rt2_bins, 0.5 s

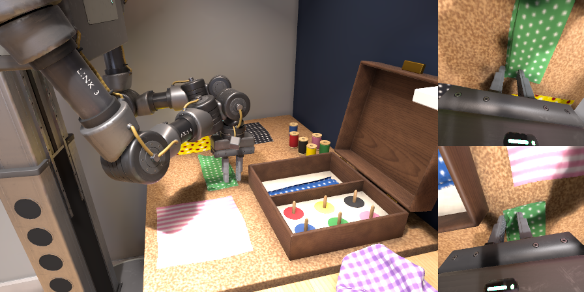R 393 -8 21, -5 -9 -99, -98 -21 7, 26. L 371 155 22, -5 -15 -99, -99 -14 7, 26. Camera 346 -706 461, 2 90 -44, 100 -5 -6

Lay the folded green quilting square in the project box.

0 143 130 137 132 113 128 184 142 130 137 130 111 128 185
